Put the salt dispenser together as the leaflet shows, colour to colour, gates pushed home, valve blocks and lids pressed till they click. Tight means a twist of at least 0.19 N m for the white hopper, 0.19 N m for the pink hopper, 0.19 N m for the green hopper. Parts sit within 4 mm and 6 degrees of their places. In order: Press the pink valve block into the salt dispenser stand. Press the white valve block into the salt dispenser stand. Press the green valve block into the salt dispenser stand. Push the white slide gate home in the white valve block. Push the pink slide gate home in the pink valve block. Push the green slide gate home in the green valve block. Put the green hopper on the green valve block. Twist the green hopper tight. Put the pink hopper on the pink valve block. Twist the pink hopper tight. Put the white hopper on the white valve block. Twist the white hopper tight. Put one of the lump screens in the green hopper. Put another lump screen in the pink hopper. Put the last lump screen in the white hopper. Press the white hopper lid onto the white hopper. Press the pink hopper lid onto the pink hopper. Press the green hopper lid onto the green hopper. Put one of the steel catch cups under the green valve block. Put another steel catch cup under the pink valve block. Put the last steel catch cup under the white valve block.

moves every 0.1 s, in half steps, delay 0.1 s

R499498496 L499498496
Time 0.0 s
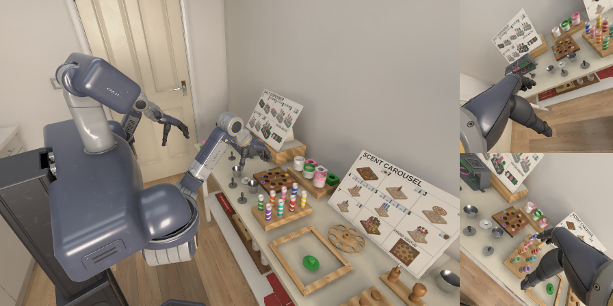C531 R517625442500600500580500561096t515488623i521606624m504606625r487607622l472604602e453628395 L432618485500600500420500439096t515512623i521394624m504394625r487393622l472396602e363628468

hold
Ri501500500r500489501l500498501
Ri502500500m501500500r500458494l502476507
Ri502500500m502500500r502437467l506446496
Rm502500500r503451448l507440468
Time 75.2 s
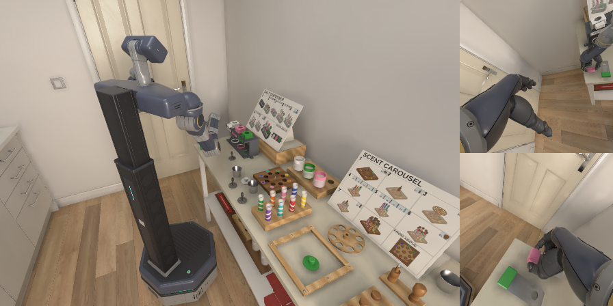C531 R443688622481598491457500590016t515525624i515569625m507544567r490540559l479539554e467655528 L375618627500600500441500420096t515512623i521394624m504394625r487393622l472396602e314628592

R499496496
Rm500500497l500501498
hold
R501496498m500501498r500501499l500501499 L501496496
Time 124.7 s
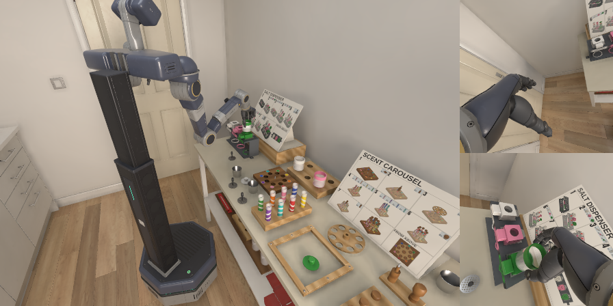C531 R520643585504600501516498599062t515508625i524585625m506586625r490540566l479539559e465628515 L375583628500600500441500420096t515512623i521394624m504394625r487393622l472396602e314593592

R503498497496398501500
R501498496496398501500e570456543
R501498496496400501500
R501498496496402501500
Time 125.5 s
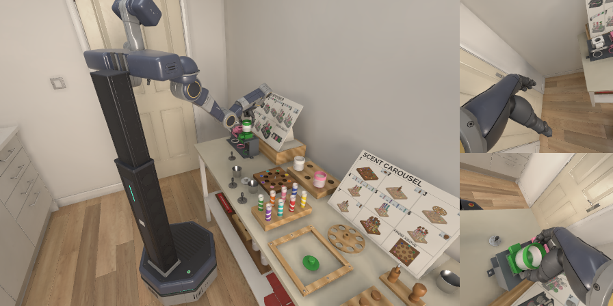C531 R520643585503600501411502545062t515508625i524585625m506586625r490540566l479539559e489610528 L375583628500600500441500420096t515512623i521394624m504394625r487393622l472396602e314593592

hold
R500500498500500500500
hold
hold
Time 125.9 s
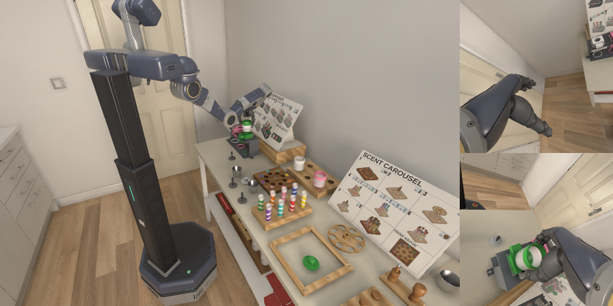C531 R520643585503600501410502544062t515508625i524585625m506586625r490540566l479539559e489609528 L375583627500600500441500420096t515512623i521394624m504394625r487393622l472396602e314593592

R501498496500504500500t500504500i500496500m500496500
R499498496500508500500i500495500m500495500
R499500496500508500500t500504500i500495500m500495500
R500498498500508500500t500504500i500495500m500495500
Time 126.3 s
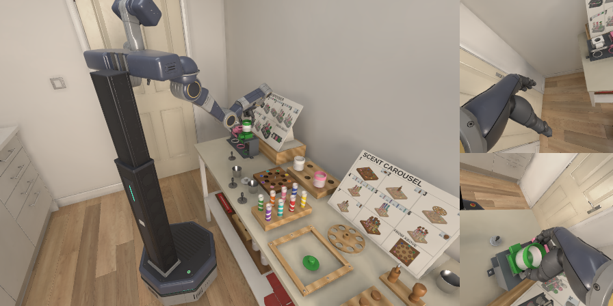C531 R520643585503600501412502548055t515511625i524581625m506581625r490540566l479539559e488610527 L375583628500600500441500420096t515512623i521394624m504394625r487393622l472396602e314593592

R500498498500510500500t500504500i499500500m500500501
R501500498502514500500t501507500i499497500m500497500l500500499
R501500498502532500500t502515498i499493499m500493498r500500497l500500498
R500500498502554500500t502521496i499488498m500489497l500500497
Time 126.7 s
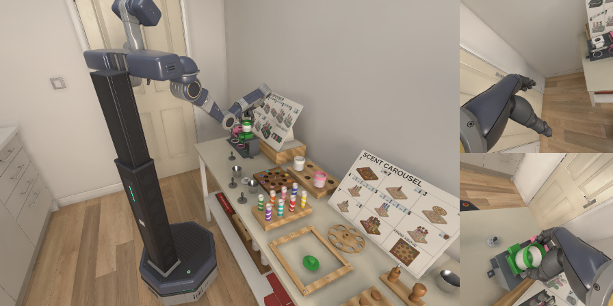C531 R520643585504600501420502561052t515513625i524580625m506581625r490540565l479539559e486613526 L375583628500600500441500420096t515512623i521394624m504394625r487393622l472396602e314593592

R500500498502576501500t501520497r500500497
R500498498504592501500t501522496i499487498m499488497r500500497l501501497
R500498498504598501500m499488498r500500497
R500498498504598501500r500500497l500501498e429538470
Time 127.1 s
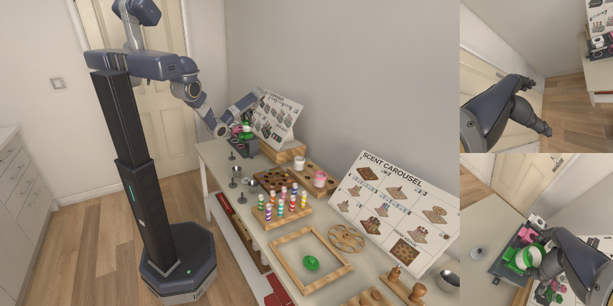C531 R520643585504600501474500597051t514513624i525579625m506579625r490540561l479540555e473624519 L375583627500600500441500420096t515512623i521394624m504394625r487393622l472396602e314593592

R500498498504598501500i498488499r500500497l500500498
R500500498504600501500
R500500498504600501500t503523496r500501498l500501498
R500500498504600501500
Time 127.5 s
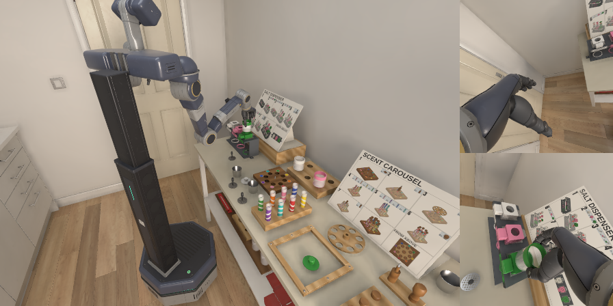C531 R520643585503600500548498588051t514514624i524579626m506580626r491540558l479540553e460629513 L375583628500600500441500420096t515512623i521394624m504394625r487393622l472396602e314593592

R500500498504600501500
R500500498504598501500t504522497m500488497r499501499l500501499
R500500498504598499500
R500500498504600499500
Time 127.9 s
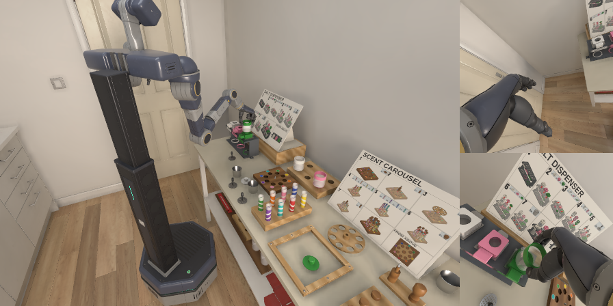C531 R520643585503600501595497531051t514514624i524579626m506580626r490541557l478542551e455628517 L375583628500600500441500420096t515512623i521394624m504394625r487393622l472396602e314593592

R500500498504602501500r500502499
R500500498502600501500
R500500498502600500500
R500500498502600500500
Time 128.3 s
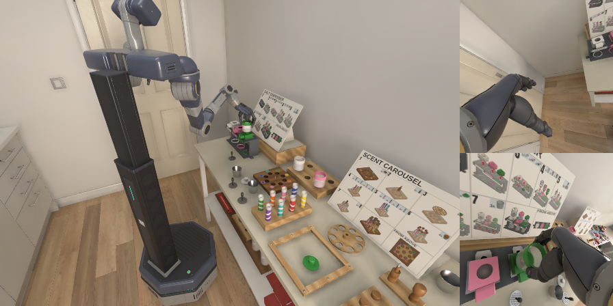C531 R520643585503600502590498456051t514514624i524579626m506580626r490543556l478542551e455619532 L375583628500600500441500420096t515512623i521394624m504394625r487393622l472396602e314593592

R501500498502600501500
R501500498502598501500
R500498498502584501500
R500498498500564502500
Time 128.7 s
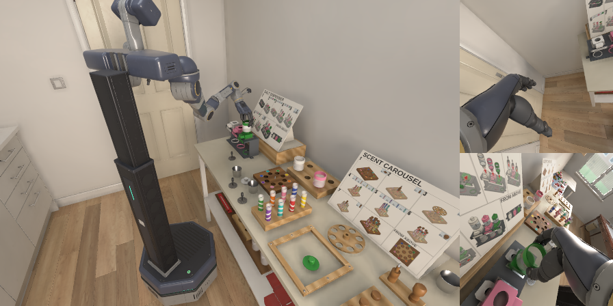C531 R520643585505600502539500408050t514514624i524579626m506580626r490543556l478542551e461604546 L375583628500600500441500420096t515512623i521394624m504394625r487393622l472396602e314593592

R500498498500536502500
hold
hold
R500498498500498502500t503517498i499491499m500491498
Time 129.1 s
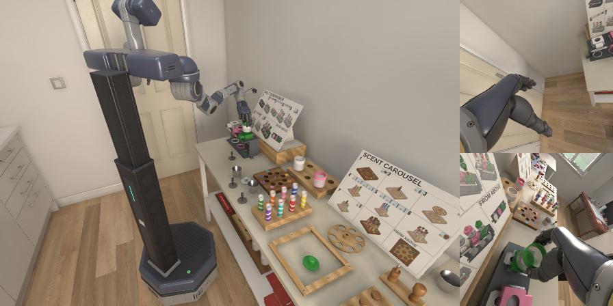C531 R520643585505600501524500403051t514514624i524579626m506580626r490543556l478542551e464600549 L375583627500600500441500420096t515512623i521394624m504394625r487393622l472396602e314593592

R500498498500494502500t501506500i500497500m500497500
R500498498499492502500t500499500i500501500m500501500
R500498498499488502500t499498500i500502500m500502500
R500500498499468502500t499497500i500503500m500503500
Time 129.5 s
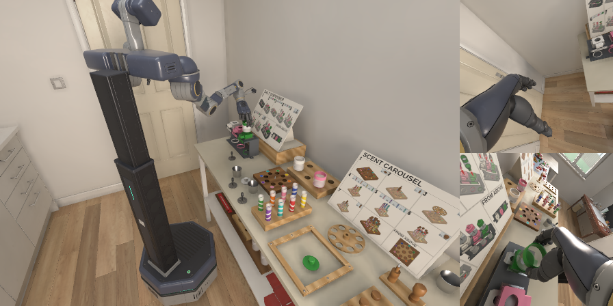C531 R520643585504600501530500405055t514512624i524581626m506582626r490543556l478542551e463601548 L375583628500600500441500420096t515512623i521394624m504394625r487393622l472396602e314593592

R499500496498446500500t499496500i500503500m500504500e467542475
R499500496498424500500t500496500i500504500m500504500r500498504l501498502
R499500494496408501500t501498500m501502500r500499504l500499503
R499500494496400499500r500498507l500498505
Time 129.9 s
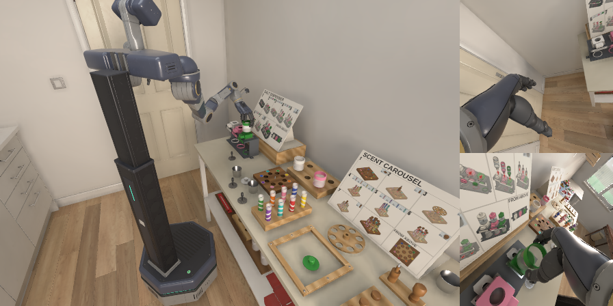C531 R520643585503600501576498435063t514508624i524585626m506586626r490541559l479541553e456614538 L375583628500600500441500420096t515512623i521394624m504394625r487393622l472396602e314593592

R499498496498400499500r500500504
R501498498498400499500r500500503
R501500498496400499500i500499500r500500502l500500502
R499500496496400499500r500499503
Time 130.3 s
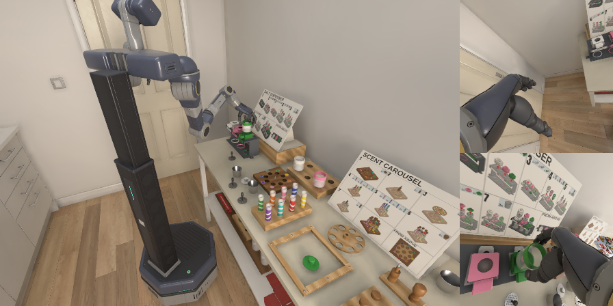C531 R520643585503600501600497506063t515508624i524586626m507586626r490541564l478539557e454626521 L375583627500600500441500420096t515512623i521394624m504394625r487393622l472396602e314593592

R499500496498400499500r500500502l501500502
R501500498498400499500r500500501
R501500498498400499500
R501500496498400500500l500500501
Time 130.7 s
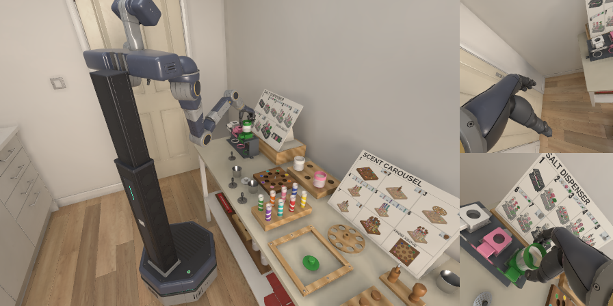C531 R520643585504600501567497574063t515508624i524585626m507586626r490541566l479539559e457630512 L375583627500600500441500420096t515512623i521394624m504394625r487393622l472396602e314593592

R503498495496400501500
R503498497496400501500
R501500498498398500500
R501500498498398500500
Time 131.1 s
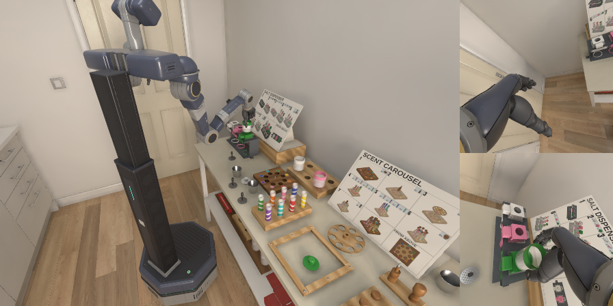C531 R520643585504600501496499600063t515508624i524585626m507586626r490541566l479539559e468626517 L375583628500600500441500420096t515512623i521394624m504394625r487393622l472396602e314593592

R501498498496400501500e570454545
R501498496496400501500
R499498496496402501500
R501498496498416500500
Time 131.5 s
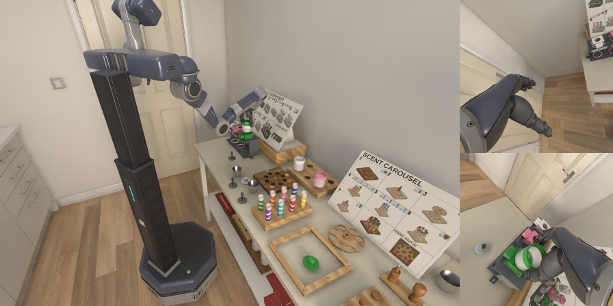C531 R520643585504600501428502569063t515508624i524585626m507586626r490541566l479539559e483615525 L375583628500600500441500420096t515512623i521394624m504394625r487393622l472396602e314593592

R501496496498436500500
R501496496498466500500
R501498496500490500500
hold
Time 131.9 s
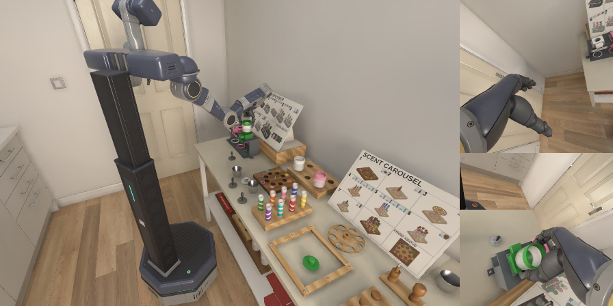C531 R520643585503600501410502544063t515508624i524585626m507586626r490541566l479539559e489609528 L375583628500600500441500420096t515512623i521394624m504394625r487393622l472396602e314593592

hold
R500500498500504500500t500504500i500498500m500495500
R500500498500506500500t500505500i500497499
R500498498500508500500m500494499
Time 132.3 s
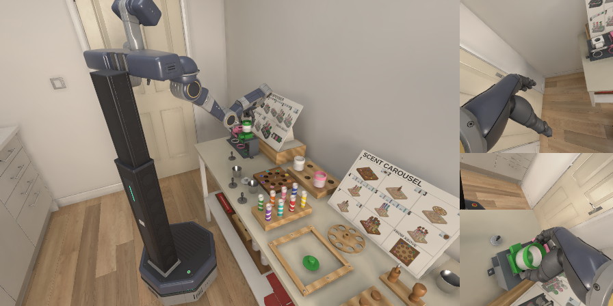C531 R520643585503600501411503546057t515511624i524583626m506582626r490541566l479539559e489610528 L375583628500600500441500420096t515512623i521394624m504394625r487393622l472396602e314593592

R500498498502508500500t500504500i500496500m500494500
R500498498502510500500t500499500i500495500m500499500
R500498498500516500500i500495500
R501500498502534500500t501505500i500499500m500497499
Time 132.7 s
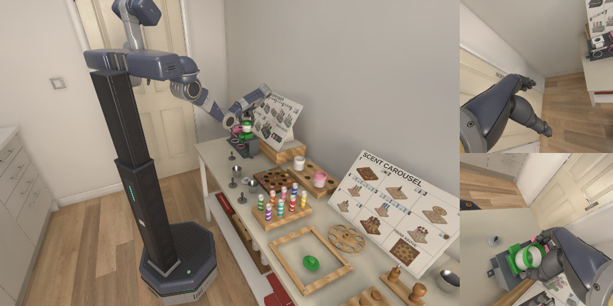C531 R520643585503600501416502554055t514510625i524579625m507581626r490541566l479539559e487612527 L375583628500600500441500420096t515512623i521394624m504394625r487393622l472396602e314593592

R501500498502554500500t502516498i499495499m499491498r500500498l500500498
R499500496502576501500t502525496i498490499m499487497r500500497
R500500498504594501500t502526495i498488498m500487496l501500497
R500500498504600501500t502527494i498486498m500485496r500500497
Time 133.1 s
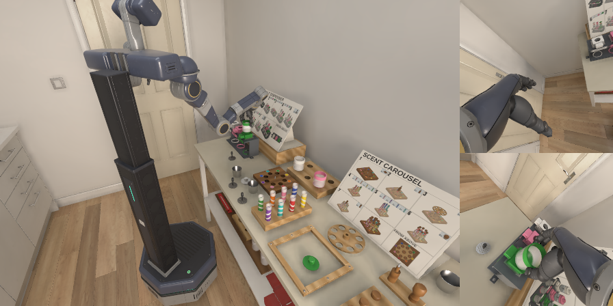C531 R520643585504600501457501591050t515514624i524579625m506579625r490541563l479539557e476621521 L375583627500600500441500420096t515512623i521394624m504394625r487393622l472396602e314593592

R500500498504600501500t502527495r500500497l501501498e426540468
R500500498504600501500l501500498
R500498498504602501500r500500497l500500498
R500500498504602501500
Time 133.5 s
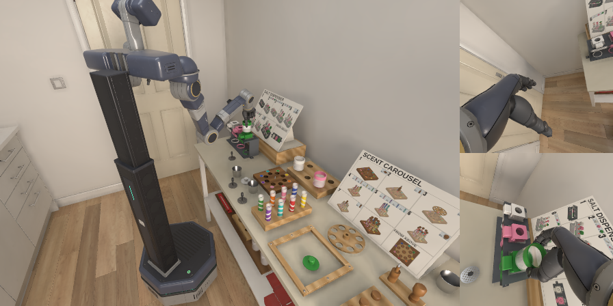C531 R520643585503600500533499594050t514514624i524579625m506579625r490540560l479540555e462628514 L375583628500600500441500420096t515512623i521394624m504394625r487393622l472396602e314593592

R500500498504602501500r500501497l500500498
R500500498506600501500
R500500498506600499500
R500498498504602499500t504527495r499501499l500501499
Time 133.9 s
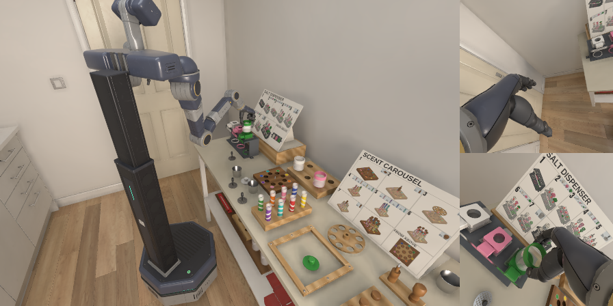C531 R520643585503600501589497545050t513514624i524579625m506579625r490541557l479540553e455629515 L375583628500600500441500420096t515512623i521394624m504394625r487393622l472396602e314593592

R500498498504602499500
R500500498504602499500
R501500498504602499500r500501499l500501499
R501498498504602499500
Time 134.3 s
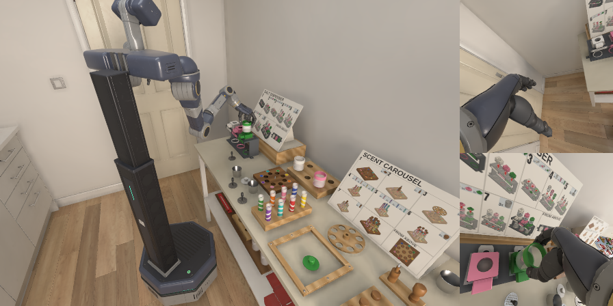C531 R520644585503600502595498469050t513514624i524579625m506579625r490542557l478541552e454621529 L375583628500600500441500420096t515512623i521394624m504394625r487393622l472396602e314593592

R500498498502600500500
R499498496502586500500
R499498494502566500500t510526495
R497498495500538500500t514526496m499483496
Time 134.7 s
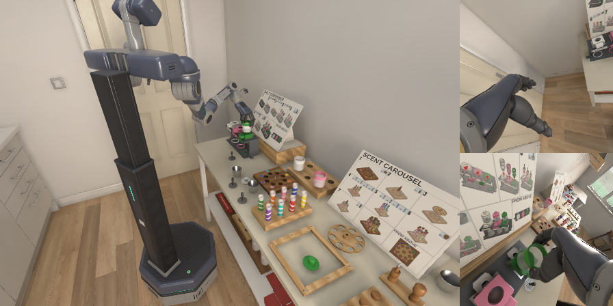C531 R520644585504600501559499419049t504515623i525578625m507580625r490543556l478542551e458609543 L375583628500600500441500420096t515512623i521394624m504394625r487393622l472396602e314593592

R497498495500516500500t518526496i497487498
Rt520526496
Rt521526495i496486498
R500498498t515520497i497490498m498488497
Rt505507500i499496499m499496499
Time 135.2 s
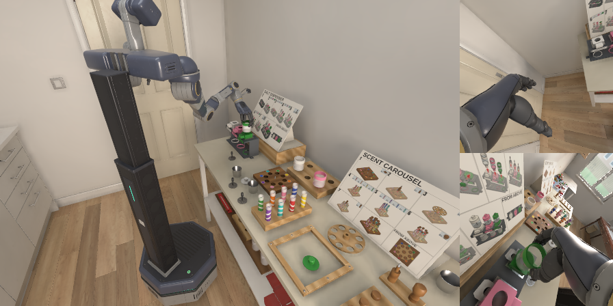C531 R520644585504600501554498416049t505515623i525578625m507580626r490543556l478542551e459608544 L375583628500600500441500420096t515512623i521394624m504394625r487393622l472396602e314593592

Rt499499500i500501500m500501500
Rt500498500i500502500m500502500
Rt501497500i500503500m500503500
Rt501496500i500504500m500503500
Rt505492501i499507500m500507500r500500503l501498502
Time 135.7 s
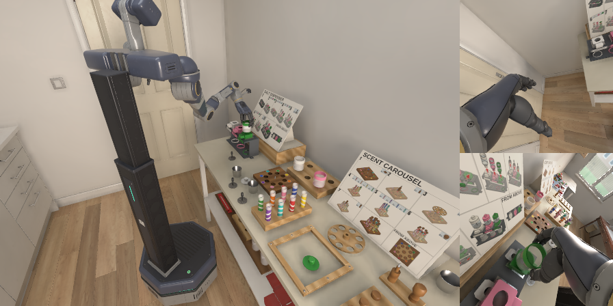C531 R520643585504600501553499415055t505512623i526582625m508583626r490543556l478542551e459607544 L375583628500600500441500420096t515512623i521394624m504394625r487393622l472396602e314593592

Rt507494501m499505500r500499504l501497503
Rt507497501i499503500m499502500r500498507l500498505
Rt505499500i499500500r500499504
R501498496500498500500t503500500r500501503l501500503
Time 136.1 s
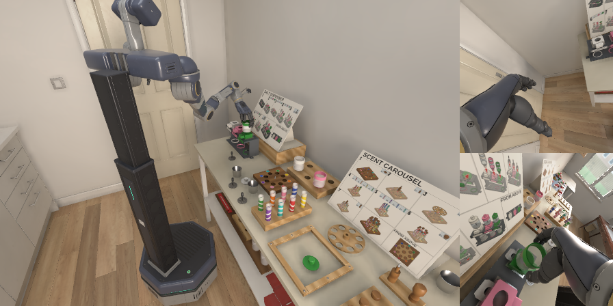C531 R520643585504600501553499415067t512506624i525588625m507588626r490541562l478539555e459607544 L375583628500600500441500420096t515512623i521394624m504394625r487393622l472396602e314593592

R501492496500494500500t502500500r500500502l501500502
R500484498500486500500r500500502
R500470498500476500500l500500502
R501460494500470500500r500499501
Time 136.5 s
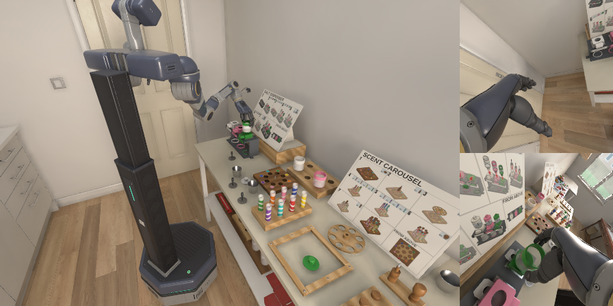C531 R520641585504600501559498420067t514506624i524587625m507588626r490541564l479539558e458609543 L375583628500600500441500420096t515512623i521394624m504394625r487393622l472396602e314593592

R508460484498466500500r500499501e490516486
R522466470498468500500r500499501
R543478446500476500500
R560492426500484500500
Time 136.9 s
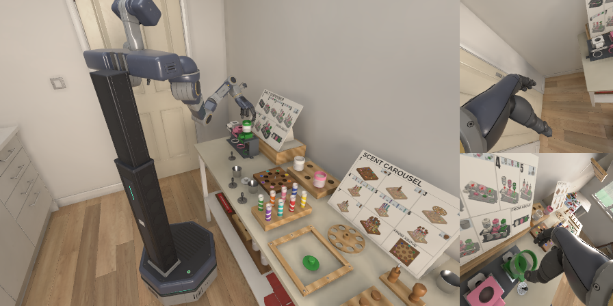C531 R523633581503600501577498436067t515506624i524587625m507588626r490540566l479539559e458614538 L375583628500600500441500420096t515512623i521394624m504394625r487393622l472396602e314593592

R568508416500486500500
R568520416500486500500 L501498496
R564526417500486500500
R563526419500488500500
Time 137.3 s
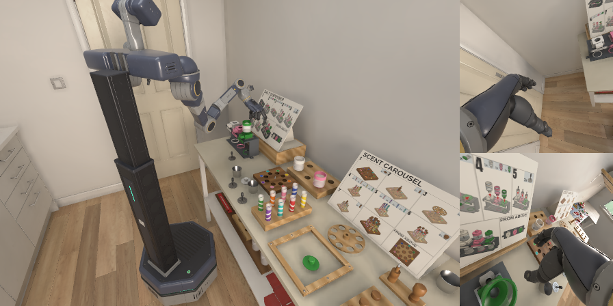C531 R538635563503600501584499445067t515506624i524587625m507588626r490540566l479539559e462621528 L375583627500600500441500420096t515512623i521394624m504394625r487393622l472396602e314593592

R563528419498488500500
R565528418498488500500
R564528417500488500500
R564530417500486500500
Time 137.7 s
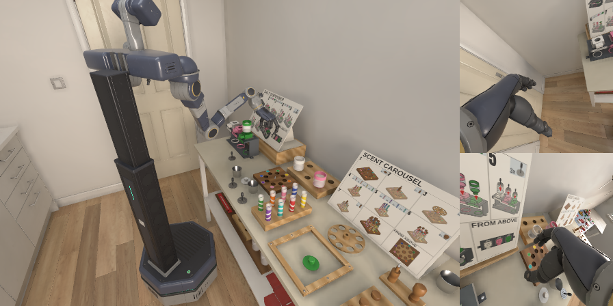C531 R553642545502600501589499454067t515506624i524587625m507588626r490540566l479539559e467624521 L375583628500600500441500420096t515512623i521394624m504394625r487393622l472396602e314593592

R565530418500486500500
R565528418500488498500
R563528419500488498500
R563528419500486500500
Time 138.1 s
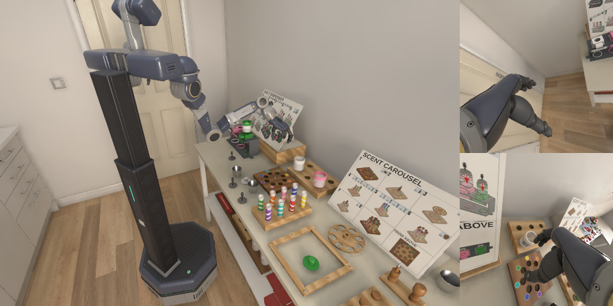C531 R567648528501600500593499463067t515506624i524587625m507588626r490540566l479539559e472625516 L375583627500600500441500420096t515512623i521394624m504394625r487393622l472396602e314593592

R563528421500486500500
R565528420502488500500
R565530418502488500500
R565528418500486498500
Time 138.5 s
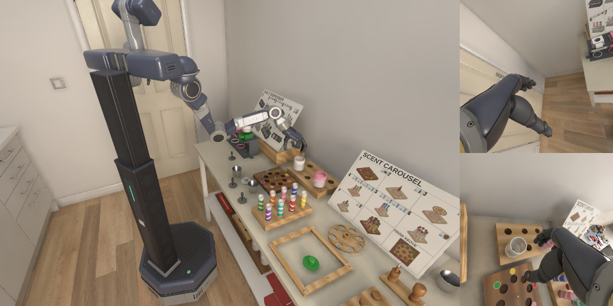C531 R582655510500600501596500473067t515506624i524587625m507588626r490540566l479539559e482623512 L375583627500600500441500420096t515512623i521394624m504394625r487393622l472396602e314593592

R563528421500486498500
R563528421500488500500
R562528423500488500500
R559524428500488498500
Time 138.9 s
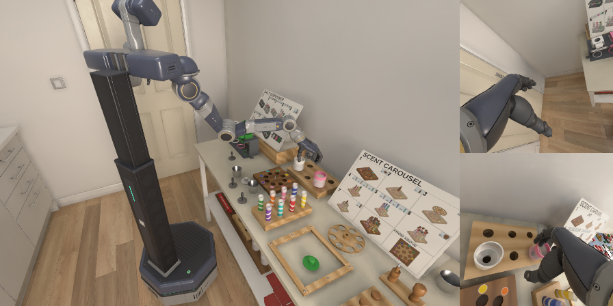C531 R596661492500600501598500483067t515506624i524587625m507588626r490540566l479539559e496617505 L375583627500600500441500420096t515512623i521394624m504394625r487393622l472396602e314593592

R546518444500490498500
R530510464500494498500
R514504482
R503500495500498500500
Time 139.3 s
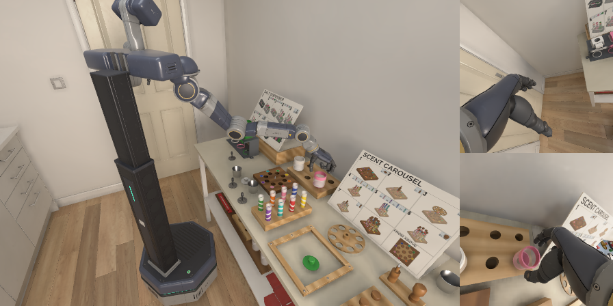C531 R605665481500600500599500489067t515506624i524587625m507588626r490540566l479539559e504611499 L375583627500600500441500420096t515512623i521394624m504394625r487393622l472396602e314593592

hold
hold
hold
hold
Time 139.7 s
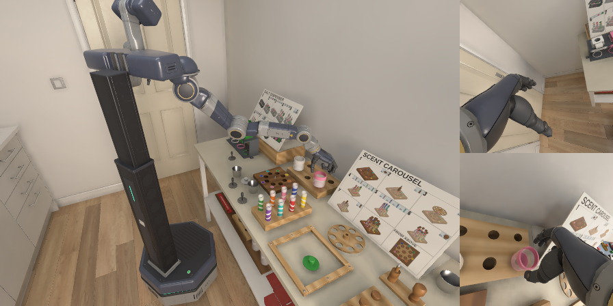C531 R606666481500600500599500490067t515506624i524587625m507588626r490540566l479539559e504611498 L375583627500600500441500420096t515512623i521394624m504394625r487393622l472396602e314593592

R498498500
hold
hold
R498500500
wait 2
R498510499
R498520499
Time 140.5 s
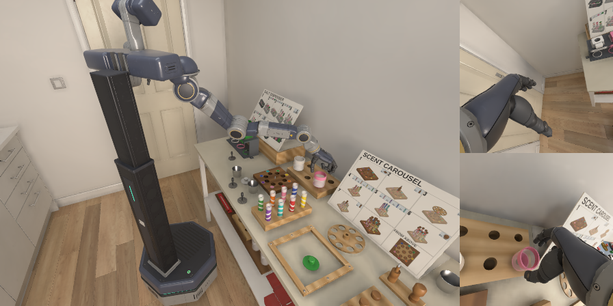C531 R606666482500600500599500490067t515506624i524587625m507588626r490540566l479539559e504611498 L375583627500600500441500420096t515512623i521394624m504394625r487393622l472396602e314593592

R498526499
R500528498
R500526498
R498518500
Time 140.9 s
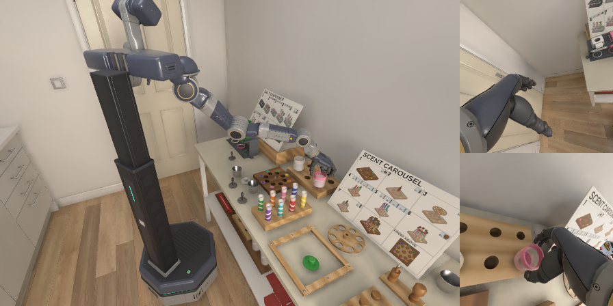C531 R605672482500600500599501490067t515506624i524587625m507588626r490540566l479539559e504611497 L375583627500600500441500420096t515512623i521394624m504394625r487393622l472396602e314593592

R498510500
hold
hold
hold
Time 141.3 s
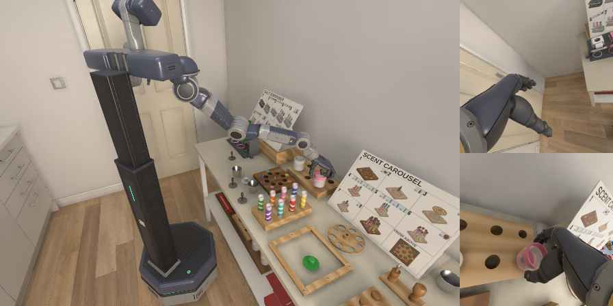C531 R606674482500600500599500490067t515506624i524587625m507588626r490540566l479539559e504611497 L375583627500600500441500420096t515512623i521394624m504394625r487393622l472396602e314593592

hold
Rt500504500i500496500m500496500
Rt500505500i500495500m500495500
Rt500505500i500495500m500495500
Rt500505500i500495500m500495500
Rt500504500i500495500m500495500
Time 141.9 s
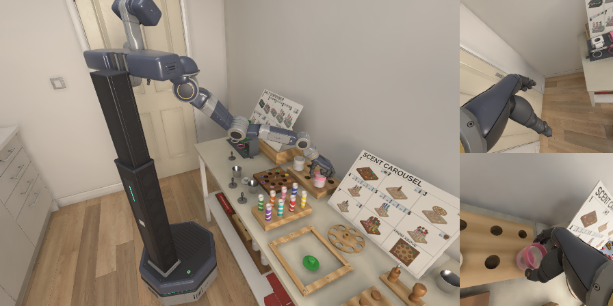C531 R606674482500600500599500490056t515511624i524582625m507583626r490540566l479539559e504611497 L375583627500600500441500420096t515512623i521394624m504394625r487393622l472396602e314593592

Rt500504500i500495500m500494500
Ri500499500m500498499
R498498499t501513499i499496500m500495499r500500498l500501498
Rt502521497i499492499m499491498r500500497l501500497
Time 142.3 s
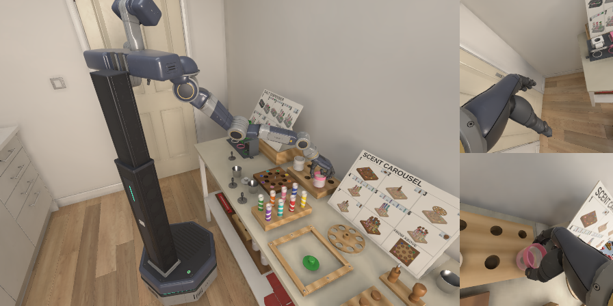C531 R606674482500600500599500490053t515512625i524579626m507580626r490540566l479539559e504611497 L375583627500600500441500420096t515512623i521394624m504394625r487393622l472396602e314593592

Rt502522496i499490498m499489497r500500497l501501497
R498496499t501522496i499487498m500487497r500500497l501501498
R500482498t501522496r500500497l500500498
R498466500r500500497l500500498e497498515
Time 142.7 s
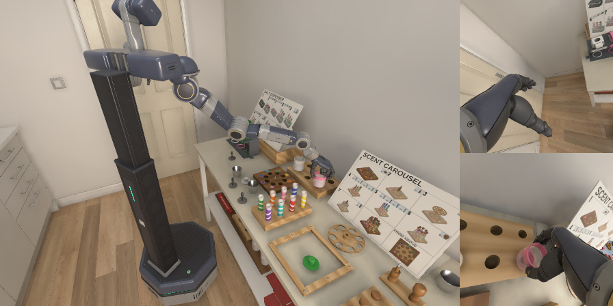C531 R605674482500600500599500490050t515514624i524579625m506580625r490540562l479540556e504611497 L375583627500600500441500420096t515512623i521394624m504394625r487393622l472396602e314593592

R489450507500494498500r500500497l500500498
R478446518500488500500
R460450532500478500500r500501498l500501498
R447456544500468500500
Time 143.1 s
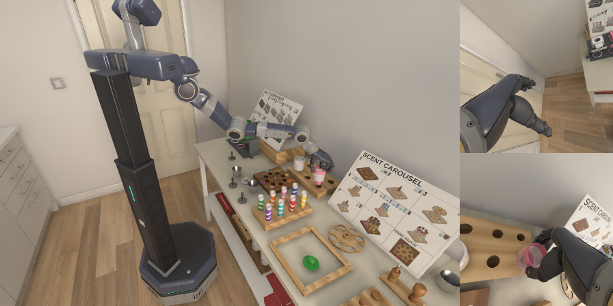C531 R602663485500600500600500496050t515514624i524578625m507580625r490540559l479540553e499615502 L375583627500600500441500420096t515512623i521394624m504394625r487393622l472396602e314593592

R440462550500464502500
R440462550500462502500r499501498l500501499
R440462550500462500500
R442462549500462500500
